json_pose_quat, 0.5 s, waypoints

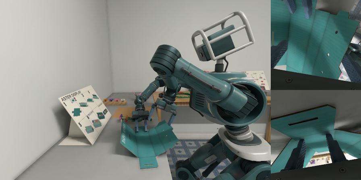R 438 3 17, -15 71 -69, -98 -22 -1, 41. L 329 39 94, 37 9 -92, -90 -23 -38, 110. Base. Camera 324 760 416, 18 -96 -19, -98 -18 -4
{"right": {"position": [0.438, 0.003, 0.017], "rotation": [0.249, -0.719, 0.574, 0.303], "gripper": 0.041}, "left": {"position": [0.329, 0.039, 0.094], "rotation": [0.153, -0.775, 0.601, -0.119], "gripper": 0.110}, "base": [0.000, 0.000, 0.000]}

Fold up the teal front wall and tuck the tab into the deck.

{"right": {"position": [0.436, 0.002, 0.003], "rotation": [0.242, -0.724, 0.576, 0.294]}, "left": {"position": [0.391, 0.054, 0.112], "rotation": [0.172, -0.773, 0.595, -0.133]}}
